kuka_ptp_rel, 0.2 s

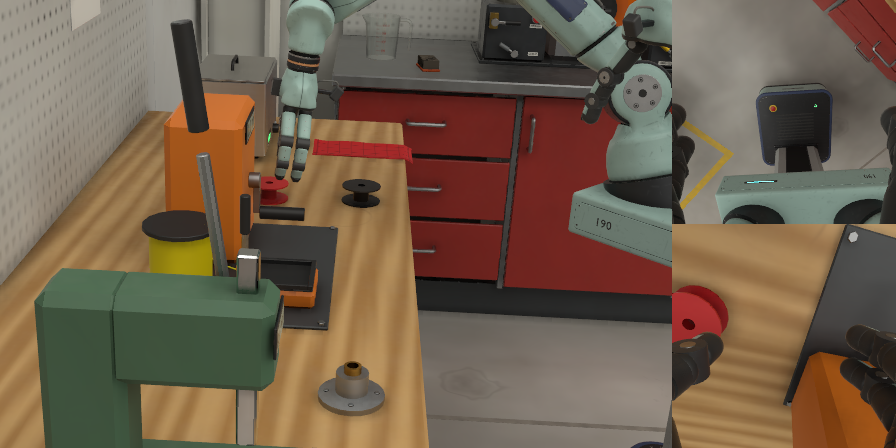R joints 49 27 13 83 -42 60 -98, 525 -673 121, 12 -8 -99, 57 82 1, 100, tips 0 -62 176, 15 60 178, -15 60 178. L joints -37 20 -5 92 -44 95 98, 491 46 352, 0 0 -100, 0 -100 0, 152, tips 0 92 177, 15 -91 178, -15 -91 178. Torso joints 534. Camera 1707 712 699, -64 -67 -36, -73 68 4

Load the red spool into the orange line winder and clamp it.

R: PTP_REL {A1 3.17, A2 3.97, A3 -0.42, A4 -8.13, A5 0.00, A6 7.05, A7 -8.81}
R: GRIP(100.3)
L: PTP_REL {A1 0.00, A2 0.00, A3 0.00, A4 -0.06, A5 -0.03, A6 0.08, A7 -0.05}
